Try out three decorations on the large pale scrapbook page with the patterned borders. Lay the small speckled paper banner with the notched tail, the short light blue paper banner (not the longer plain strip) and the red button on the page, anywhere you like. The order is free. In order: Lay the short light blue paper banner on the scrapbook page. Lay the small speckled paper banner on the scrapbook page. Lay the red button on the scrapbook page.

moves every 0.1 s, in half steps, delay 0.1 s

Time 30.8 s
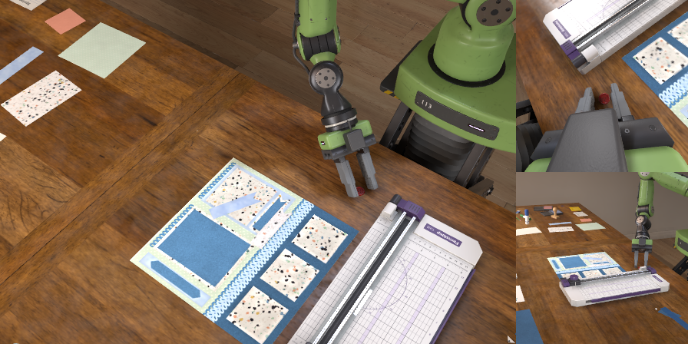C552 R546736423531569435410500457033e523635481

R502498501500500500483
hold
hold
hold
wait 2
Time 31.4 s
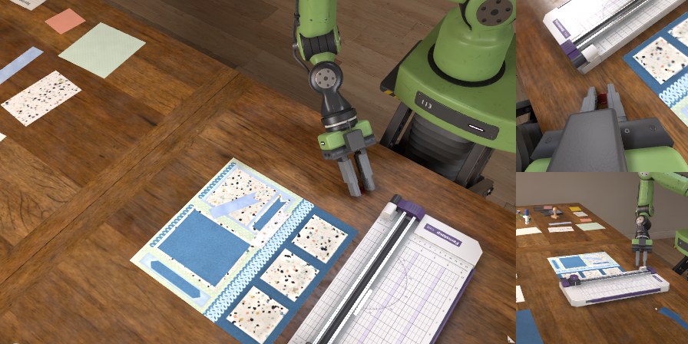C552 R546736423531569435410500457021e523635481

hold
R500492500500500500494
R500484500
R502474501
R504464502
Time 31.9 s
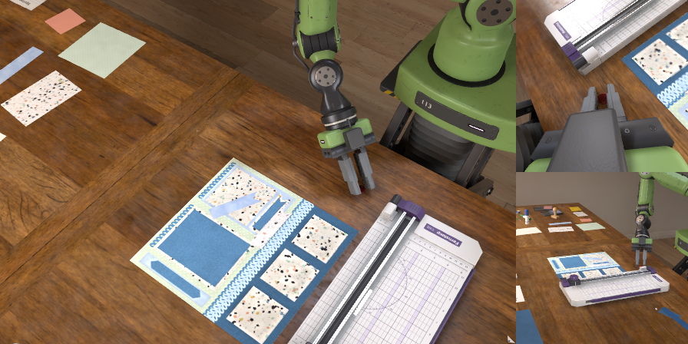C552 R546734423531569435410500457021e523634481

R502462501
R502468501
R502482501
hold
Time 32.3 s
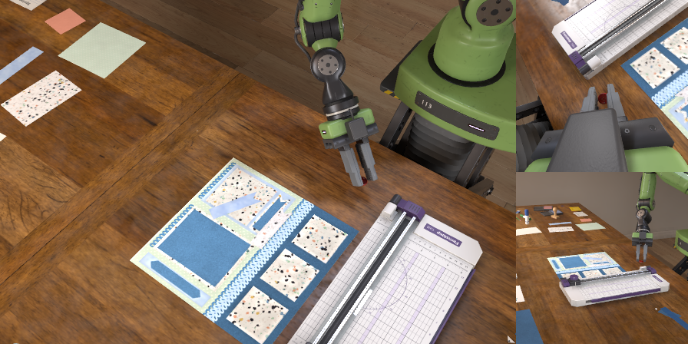C552 R547727423531569435410500457021e526627481

hold
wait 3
R499498502
hold
hold
